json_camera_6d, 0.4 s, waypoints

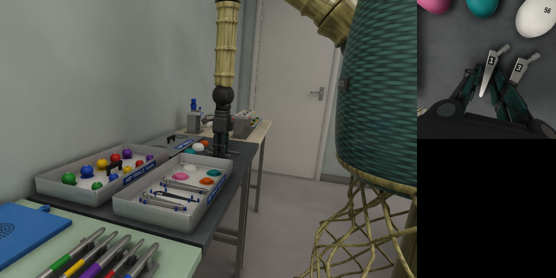R 51 51 1002, -3 97 25, 36 -23 90, 30. Base. Camera 320, 4 -97 -25
{"arm": {"position": [0.051, 0.051, 1.002], "rotation": [-0.932, -0.121, 0.342, 0.362, -0.225, 0.905], "gripper": 0.030}, "base": [0.000, 0.000, 0.000]}

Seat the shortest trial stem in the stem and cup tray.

{"arm": {"position": [0.051, 0.051, 1.002], "rotation": [-0.932, -0.122, 0.341, 0.361, -0.225, 0.905], "gripper": 0.007}, "base": [0.000, 0.000, 0.000]}
